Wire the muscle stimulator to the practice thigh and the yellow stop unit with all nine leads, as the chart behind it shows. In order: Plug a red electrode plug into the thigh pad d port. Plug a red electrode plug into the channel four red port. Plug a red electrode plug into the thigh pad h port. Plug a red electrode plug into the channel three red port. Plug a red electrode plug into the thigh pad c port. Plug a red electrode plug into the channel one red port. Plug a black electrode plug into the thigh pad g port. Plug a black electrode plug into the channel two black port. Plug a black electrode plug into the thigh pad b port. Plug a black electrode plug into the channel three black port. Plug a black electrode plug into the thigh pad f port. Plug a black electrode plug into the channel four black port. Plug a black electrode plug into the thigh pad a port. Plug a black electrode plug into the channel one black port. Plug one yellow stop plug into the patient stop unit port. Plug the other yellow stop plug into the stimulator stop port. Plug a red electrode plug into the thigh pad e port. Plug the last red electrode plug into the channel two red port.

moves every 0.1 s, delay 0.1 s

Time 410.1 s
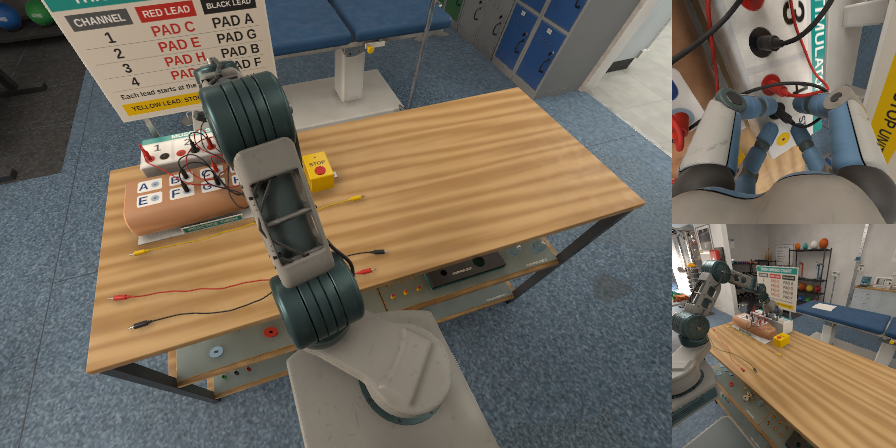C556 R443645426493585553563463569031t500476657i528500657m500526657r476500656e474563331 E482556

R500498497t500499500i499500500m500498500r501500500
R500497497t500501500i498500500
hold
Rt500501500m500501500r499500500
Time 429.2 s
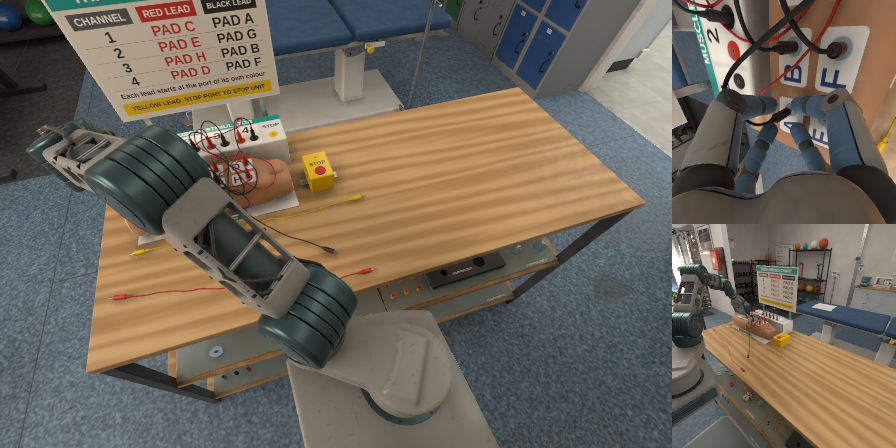C556 R385645383484585550451538421030t500475658i525500657m500525657r475500658e449567310 E482556

Rt500506499i491500500m500491500r510500500
Ri489500500m500489500r511500500
Rt500506500i495500500m500493500r506500500
Rt500505500i495500500m500495500r502500500
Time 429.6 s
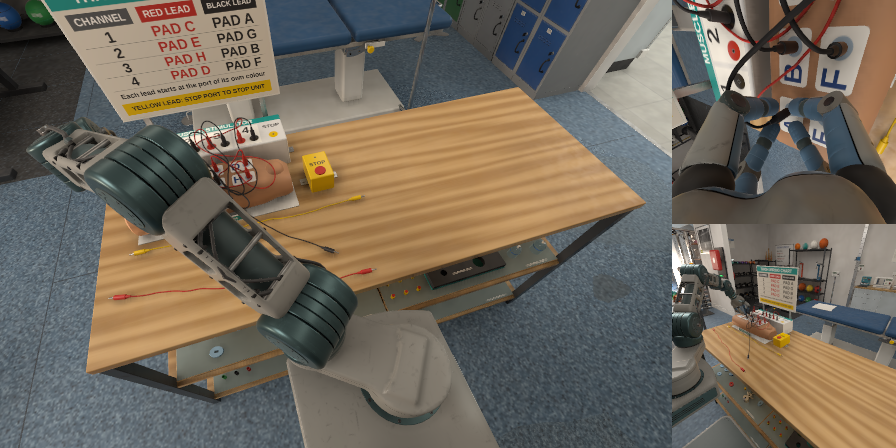C556 R385645383484585550451538421020t500480657i519500658m500519658r482500658e449567310 E482556

Rt500505498i493500497m500493497r509500496
Rt500511495i483500492m500485492r519500491
Rm500486492
Rt500511494i486500492m500486492r519500490
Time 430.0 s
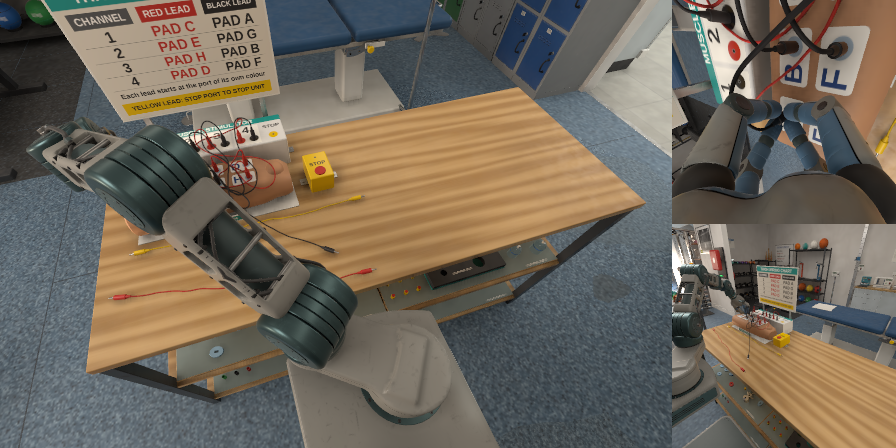C556 R385645383484585550451538421009t500484657i511500656m500511655r485500658e449567310 E482556

Rt500511494i485500491m500486492r520500489
hold
R500501500
Rt500511494m500486492r521500489
